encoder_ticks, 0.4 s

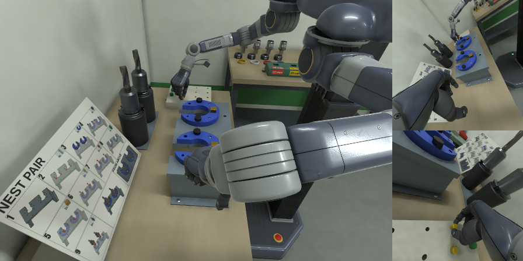R joints 69 61 -98 84 91 -53 -52, 476 -239 66, 0 1 -100, 50 87 1, 2, tips 14 34 124, 18 58 125, 6 44 68, -10 40 60, -21 40 54. L joints 96 95 -88 76 131 -93 -88, 344 477 291, 0 0 -100, -34 94 0, 34, tips 15 -13 124, 15 -80 125, 6 -44 74, -10 -40 66, -21 -39 59. Torso joints 619. Base. Camera 379 738 656, 1 -77 -64, -100 -5 3
2831,2743,929,3002,3082,1442,1452,2,14,34,124,18,58,125,6,44,68,-10,40,60,-21,40,54,3139,3124,1051,2911,3538,993,1045,34,15,-13,124,15,-80,125,6,-44,74,-10,-40,66,-21,-39,59,619,0,0,2048

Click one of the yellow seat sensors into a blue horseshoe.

2828,2839,989,3097,3116,1383,1561,0,19,56,116,20,37,116,6,44,65,-10,41,57,-21,40,52,3139,3124,1051,2910,3539,992,1045,33,15,-13,124,15,-80,125,7,-44,74,-10,-40,65,-21,-39,59,619,0,0,2048
